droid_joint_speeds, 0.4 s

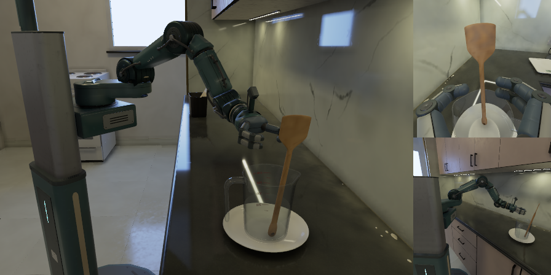R joints 44 39 54 93 42 -53 68, 108 -660 228, -43 -89 -18, -90 43 2, 36, tips 0 -26 108, 10 25 109, -10 25 109. Torso joints 772. Camera -452 -981 444, 70 64 -31, 68 -74 0

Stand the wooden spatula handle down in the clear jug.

[-0.13, 0.00, -0.33, 0.51, 0.06, -0.17, 0.09, 0.66, 0.000, 0.000, 0.000, 0.000, 0.000, 0.000, 0.000, 0.000, 0.000, 0.000]
